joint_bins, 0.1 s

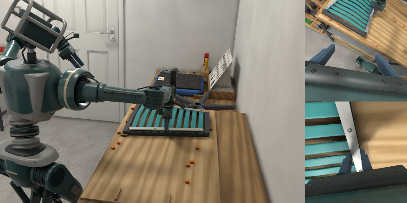R joints 81 76 -94 88 -92 77 78, 431 -484 860, 0 0 -100, -92 -40 0, 23. L joints 110 29 -71 125 -81 72 -136, 323 -37 1160, 26 -54 -80, -86 -51 7, 110. Torso joints 378. Base. Camera -1011 -1003 1641, 85 36 -38, 40 -92 3

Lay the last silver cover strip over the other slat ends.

127 127 128 127 128 126 128 0 128 128 128 128 128 128 128 255 128 128 128 128
